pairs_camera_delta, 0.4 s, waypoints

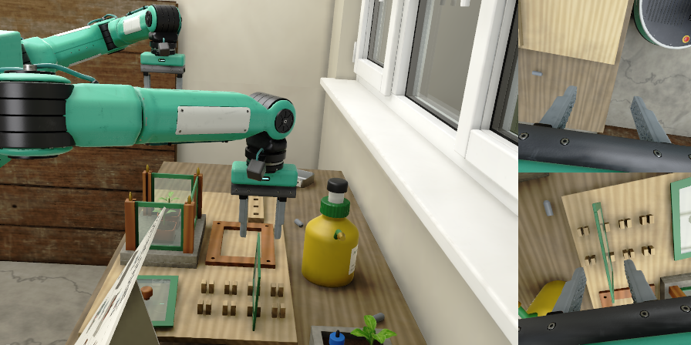R 3 103 930, -6 94 32, -100 -5 -3, 50. L -259 -199 1411, -6 94 33, -100 -5 -3, 70. Base. Camera 567, 6 -94 -32

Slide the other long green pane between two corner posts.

R: position x=+7 y=+6 z=-10 rotation rx=+0.0 ry=-0.2 rz=-0.4 | L: position x=+0 y=+0 z=+0 rotation rx=-0.4 ry=-0.3 rz=-0.2 | base forward=+0 left=+0 turn_left=+0.0
